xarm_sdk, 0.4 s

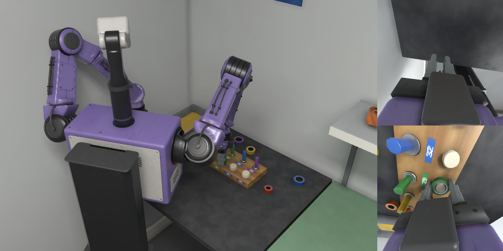R 443 -247 46, 0 0 -100, -100 1 0, 43. L 361 100 168, 0 0 -100, -48 -88 0, 20. Base. Camera -874 -492 1159, 79 24 -57, 28 -96 -2
right.set_servo_cartesian([443.1, -246.6, 45.6, 179.9, -0.1, -90.5])
right.set_gripper_position(390)
left.set_servo_cartesian([360.7, 100.1, 167.9, -180.0, 0.0, -28.4])
left.set_gripper_position(182)
base.move(0.0, 0.0, 0.0)

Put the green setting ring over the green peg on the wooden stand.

right.set_servo_cartesian([443.2, -246.6, 45.6, 179.9, -0.1, -90.5])
right.set_gripper_position(544)
left.set_servo_cartesian([360.7, 100.0, 167.9, -180.0, 0.0, -28.4])
